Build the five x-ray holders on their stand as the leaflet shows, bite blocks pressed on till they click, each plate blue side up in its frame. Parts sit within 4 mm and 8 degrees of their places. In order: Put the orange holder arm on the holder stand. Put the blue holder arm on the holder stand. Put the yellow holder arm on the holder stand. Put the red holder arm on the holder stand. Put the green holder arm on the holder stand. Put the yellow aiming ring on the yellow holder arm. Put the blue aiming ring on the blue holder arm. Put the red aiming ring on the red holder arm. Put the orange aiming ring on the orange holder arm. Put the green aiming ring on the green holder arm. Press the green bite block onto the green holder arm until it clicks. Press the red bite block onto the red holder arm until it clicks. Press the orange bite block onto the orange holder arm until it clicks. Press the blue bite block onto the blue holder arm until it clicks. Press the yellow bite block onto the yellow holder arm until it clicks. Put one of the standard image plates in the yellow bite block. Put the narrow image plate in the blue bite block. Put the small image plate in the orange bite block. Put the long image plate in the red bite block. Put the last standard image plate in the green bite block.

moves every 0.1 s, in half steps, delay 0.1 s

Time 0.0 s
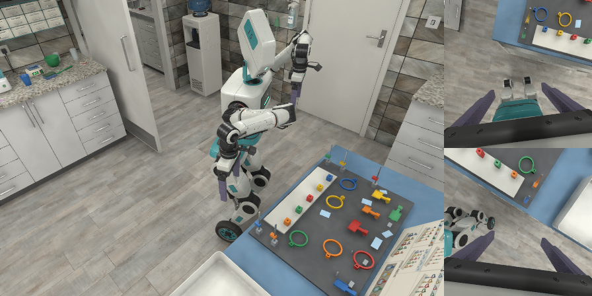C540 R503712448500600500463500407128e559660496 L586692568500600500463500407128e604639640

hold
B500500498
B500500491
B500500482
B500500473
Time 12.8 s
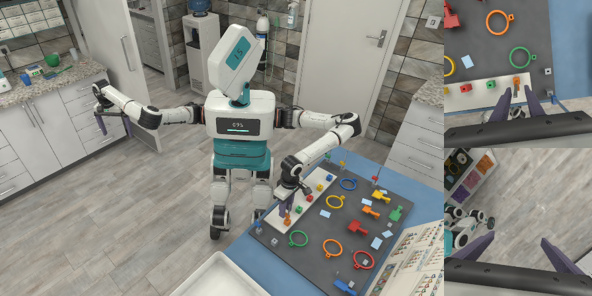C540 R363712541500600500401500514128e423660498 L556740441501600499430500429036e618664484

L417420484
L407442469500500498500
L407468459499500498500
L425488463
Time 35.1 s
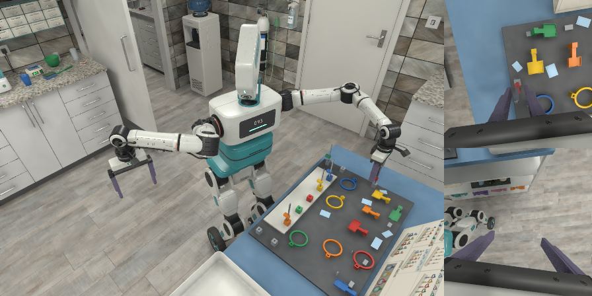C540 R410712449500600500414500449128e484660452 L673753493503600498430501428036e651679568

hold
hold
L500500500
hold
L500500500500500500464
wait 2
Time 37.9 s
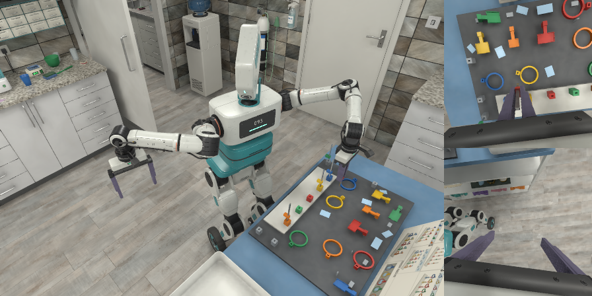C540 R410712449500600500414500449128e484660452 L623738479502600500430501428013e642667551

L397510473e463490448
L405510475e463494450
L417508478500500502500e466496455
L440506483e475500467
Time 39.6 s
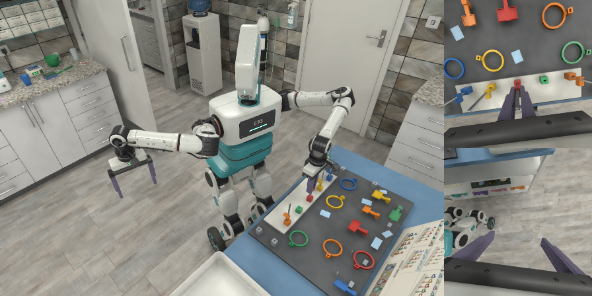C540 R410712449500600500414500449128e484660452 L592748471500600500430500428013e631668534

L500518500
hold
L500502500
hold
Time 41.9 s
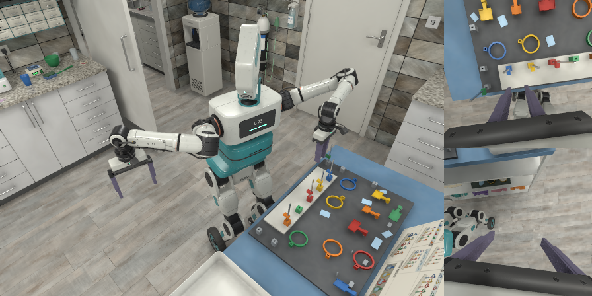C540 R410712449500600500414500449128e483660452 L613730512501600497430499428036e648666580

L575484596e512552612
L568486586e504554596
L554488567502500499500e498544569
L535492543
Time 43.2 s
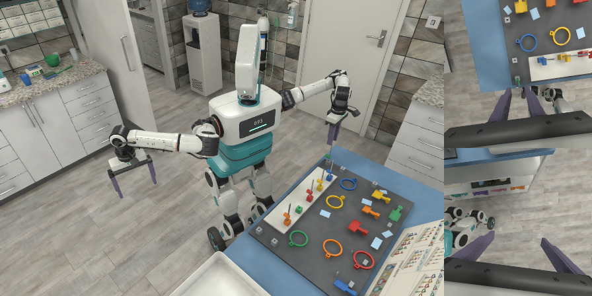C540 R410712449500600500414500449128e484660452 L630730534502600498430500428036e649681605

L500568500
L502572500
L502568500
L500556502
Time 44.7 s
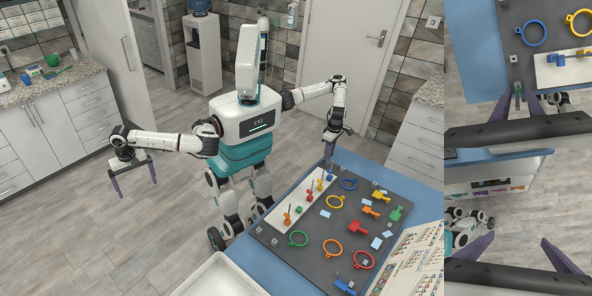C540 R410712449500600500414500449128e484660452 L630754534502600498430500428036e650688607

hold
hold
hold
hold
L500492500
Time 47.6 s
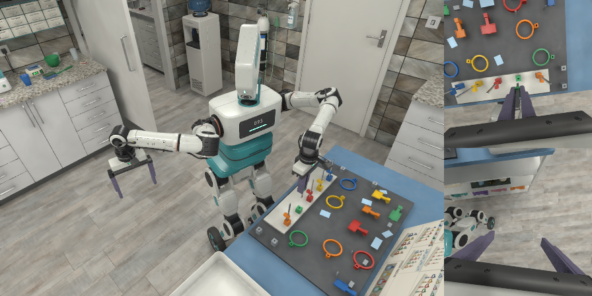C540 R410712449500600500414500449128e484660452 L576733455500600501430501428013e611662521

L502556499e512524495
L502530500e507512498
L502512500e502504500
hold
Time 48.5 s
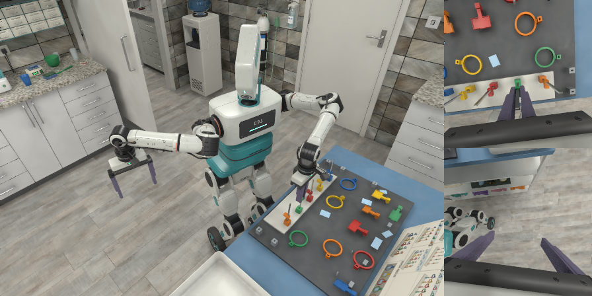C540 R410712449500600500414500449128e484660452 L576743455500600500430500428013e613666520

L500522500
L500526500
L500528500
L500524500
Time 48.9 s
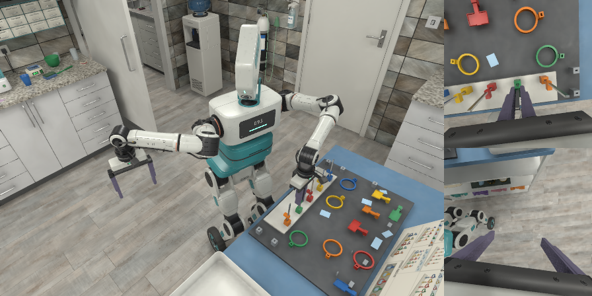C540 R410712449500600500414500449128e484660452 L576747455500600500430500428013e613668519

L500516500
L500508500
hold
hold
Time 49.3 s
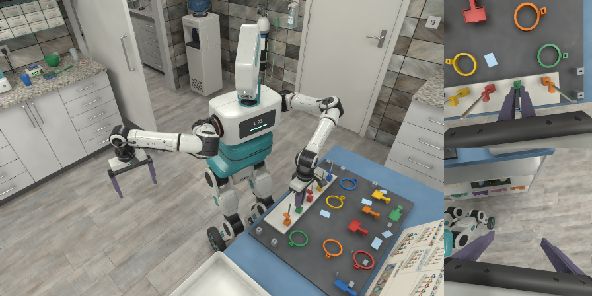C540 R410712449500600500414500449128e484660452 L576751455500600500430500428013e614670519

L500504500500500502521
hold
hold
hold
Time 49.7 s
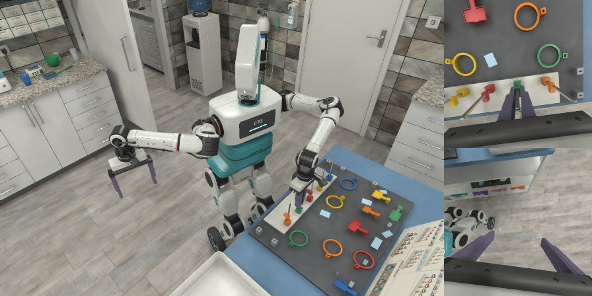C540 R410712449500600500414500449128e484660452 L576751455499600500430500428030e614670519

hold
hold
L502498499
L511494490
L521488480
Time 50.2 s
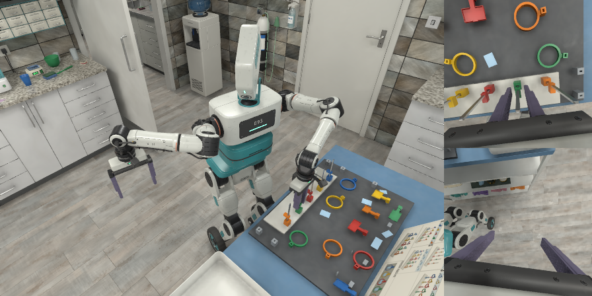C540 R410712449500600500414500449128e484660452 L577751455499600500430499428034e614670519

L542480463500492500500
L564474450500480500500
L584482452500464500500
L598496468500452498500
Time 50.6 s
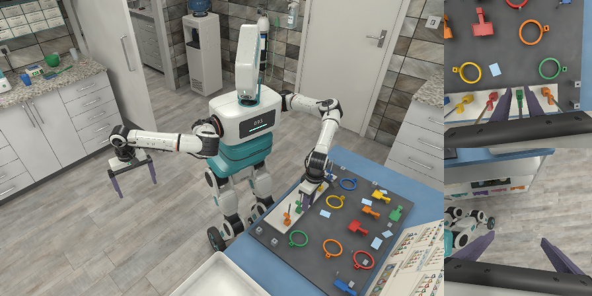C540 R410712449500600500414500449128e484660452 L588746446499600500438499421034e612673517

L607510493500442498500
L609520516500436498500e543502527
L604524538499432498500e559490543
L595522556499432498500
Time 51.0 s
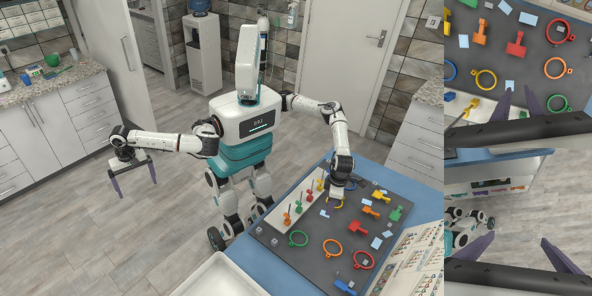C540 R410712449500600500414500449128e484660452 L608749445499600501473501404034e617675519

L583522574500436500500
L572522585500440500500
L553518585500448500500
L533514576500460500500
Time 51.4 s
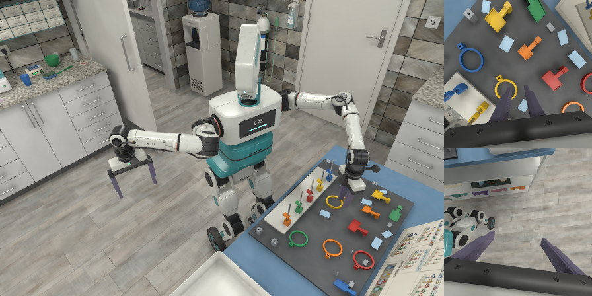C540 R410712449500600500414500449128e484660452 L628754463500600500527500404034e636671539

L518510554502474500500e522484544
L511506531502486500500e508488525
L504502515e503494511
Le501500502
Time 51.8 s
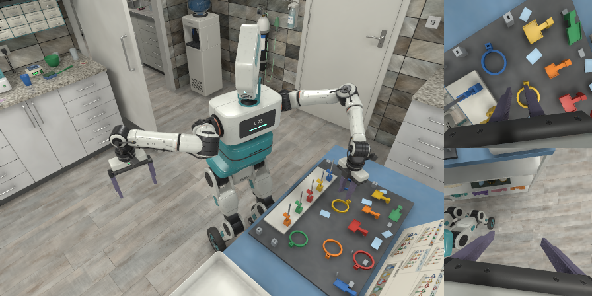C540 R410712449500600500414500449128e483660452 L632756473499600500543500410034e640669546

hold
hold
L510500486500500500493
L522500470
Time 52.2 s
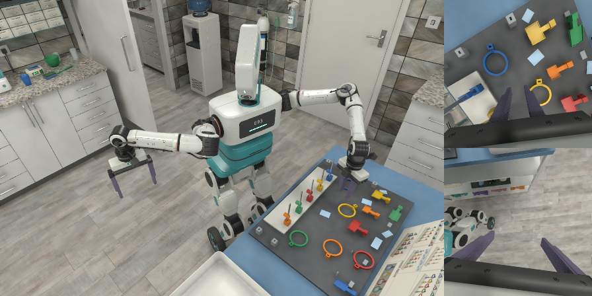C540 R410712449500600500414500449128e484660452 L632756474500600500543500410034e640669546

L536500453500504498500
L544502445500506498500
L536502453
L524500469
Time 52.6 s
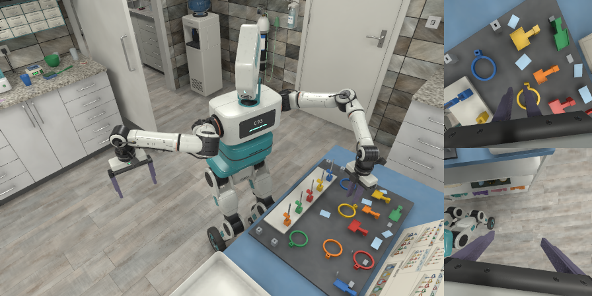C540 R410712449500600500414500449128e484660452 L639756465500600501541501409027e636673538

L512498484
hold
hold
hold
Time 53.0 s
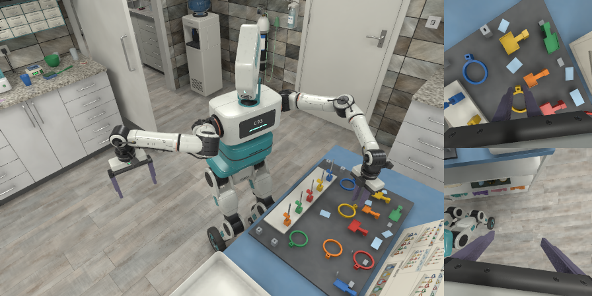C540 R410712449500600500414500449128e484660452 L642756460500600500541500409027e634676534

L500510500
L500520500500502500500
L502530500
L502532500
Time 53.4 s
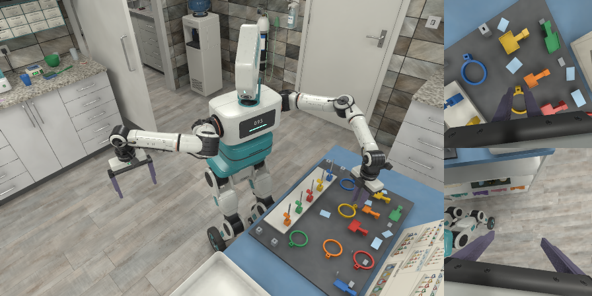C540 R410712449500600500414500449128e484660452 L643759460500600500540500408027e634678533

L500526500
L500516500498500500500
L500508500
hold
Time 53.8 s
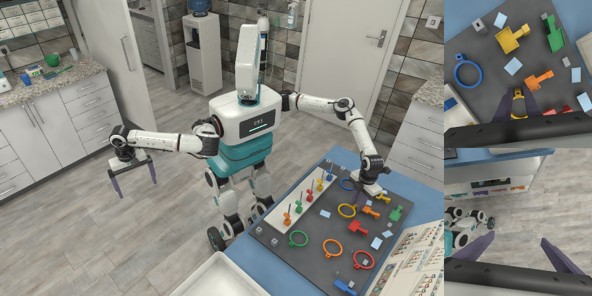C540 R410712449500600500414500449128e484660452 L643764460500600500540500408027e635680534

hold
L498500500500500500473
hold
L500500500
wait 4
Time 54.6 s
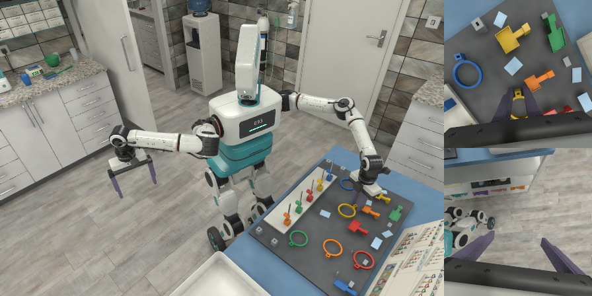C540 R410712449500600500414500449128e484660452 L643764460500600500540499408027e635680534

hold
L500498500
L500484500
L500464500
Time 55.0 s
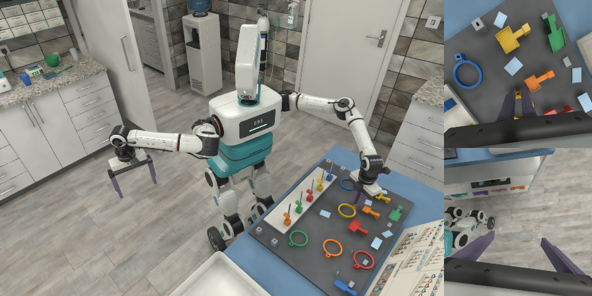C540 R410712449500600500414500449128e484660452 L643763460500600500540499408014e635679534

L500436500
L500412500500502500500
L495398503500514500500e488452507
L488396507500530500500e487448511
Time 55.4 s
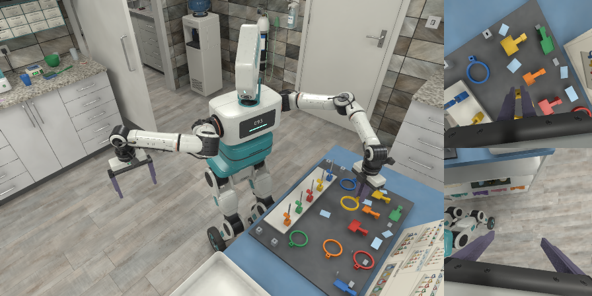C540 R410712449500600500414500449128e484660452 L642745461500600499536499407014e634671536

L475402519500548500500
L460412529500562500500
L444432544500570498500
L430452553500572498500
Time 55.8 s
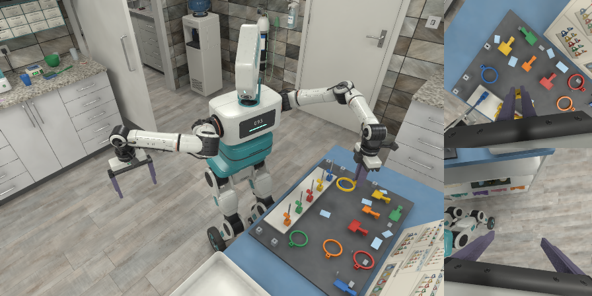C540 R410712449500600500414500449128e484660452 L634726467501600498492498400014e634661543

L419476561502572499500
L415494562502570500500
L420506559502562500500e512490536
L430508551502550500500e507490529
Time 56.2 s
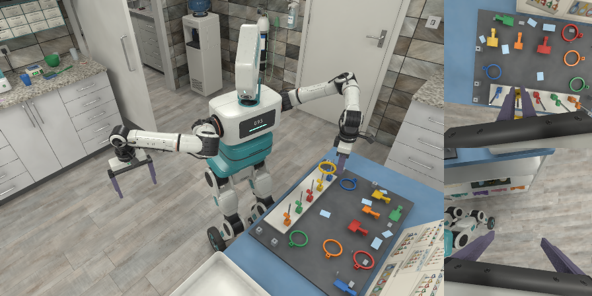C540 R410712449500600500414500449128e484660452 L617723480502600497444499417014e638657554

L448508537502534500500
L468506523501518502500
L485504511501508502500
hold
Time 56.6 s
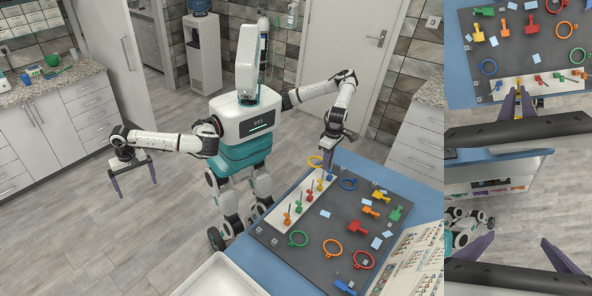C540 R410712449500600500414500449128e484660452 L609724486501600497430499429014e639657556

hold
hold
L498508500
L498518500500498498500
L500526498
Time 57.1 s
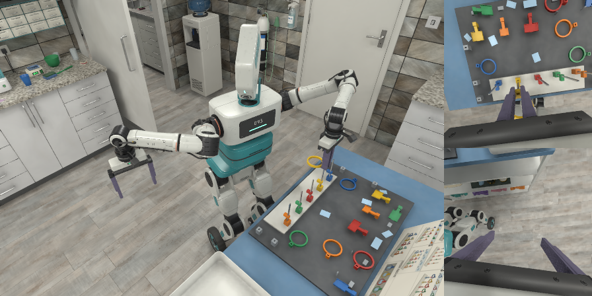C540 R410712449500600500414500449128e484660452 L608726486501600498430499429014e639657555

L500534498
L500550500
L500564498
L500566498e506520491
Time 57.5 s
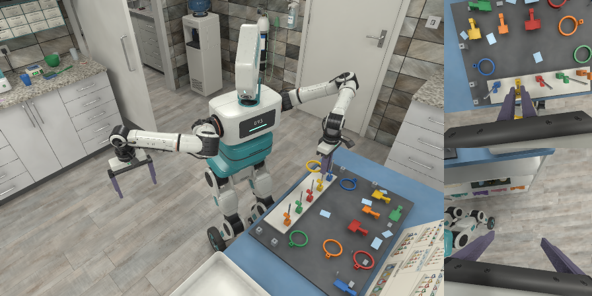C540 R410712449500600500414500449128e484660452 L608733485502600498430500428014e640660554

L500558498e504514493
L500540500
L500524500
hold
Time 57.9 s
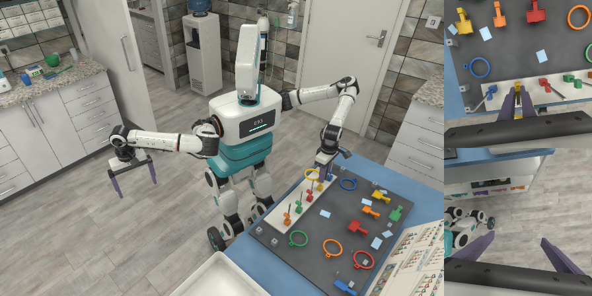C540 R410712449500600500414500449128e484660452 L608745485502600498430500428014e641664552

L500502500
hold
hold
L500502500500500500520
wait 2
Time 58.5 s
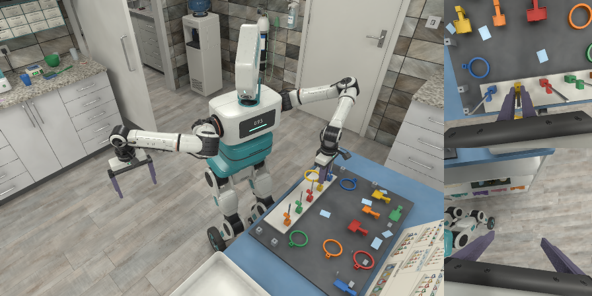C540 R410712449500600500414500449128e484660452 L609746485502600498430500428016e641664552

hold
hold
hold
L503490497
L508474492
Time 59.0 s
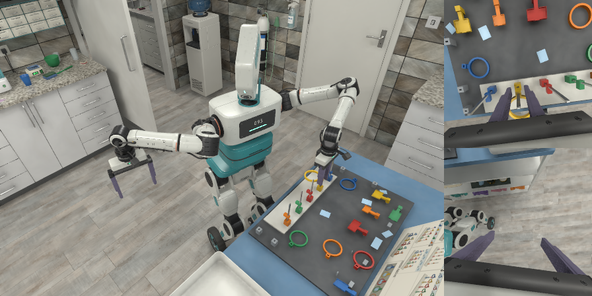C540 R410712449500600500414500449128e484660452 L609747485502600498430500428034e641664552

L519452488500494500500
L536432488500484500500
L555438495500472500500
L570464507500458502500
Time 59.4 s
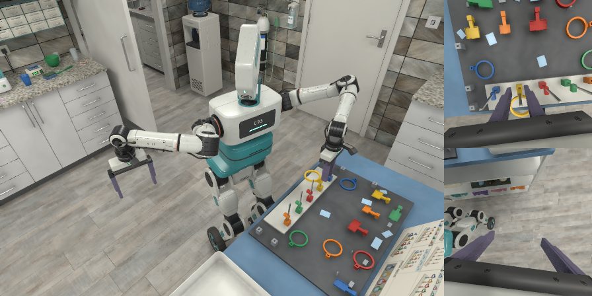C540 R410712449500600500414500449128e484660452 L613737483502600498435500424034e640662553

L583504522500440502500e517504541
L592538537500422500500e523512549
L593560547500412500500e527524552
L591572551501408502500
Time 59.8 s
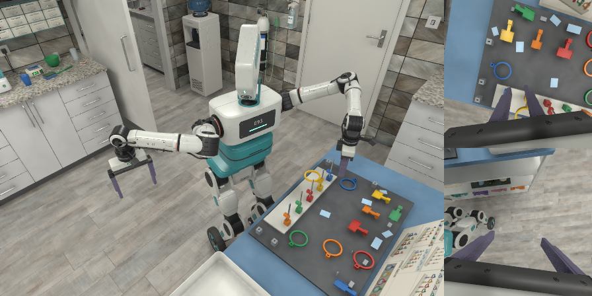C540 R410712449500600500414500449128e484660452 L633738489502600498482499402034e646664565

L585572547501414502500e528548546
L578566542500426500500e525548543
L564552534500446500500e517538531
L542534523500468500500e512532519
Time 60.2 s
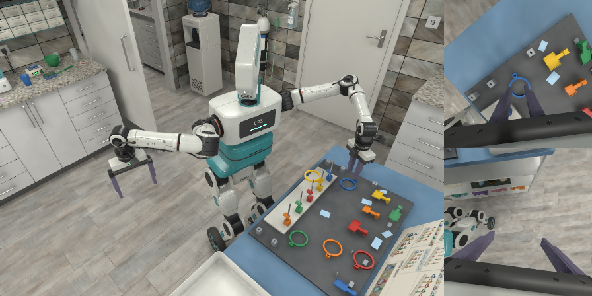C540 R410712449500600500414500449128e483660452 L651753499500600500542500409034e651674574

L521518513500484500500e507522512
hold
L502500500
hold
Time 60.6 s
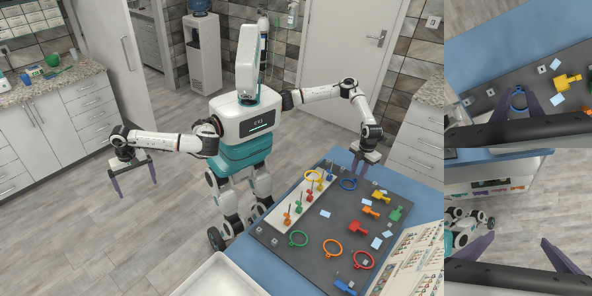C540 R410712449500600500414500449128e484660452 L656756501500600500551500414034e652677575

hold
L500508500
L500520500
L500530500
L502532499
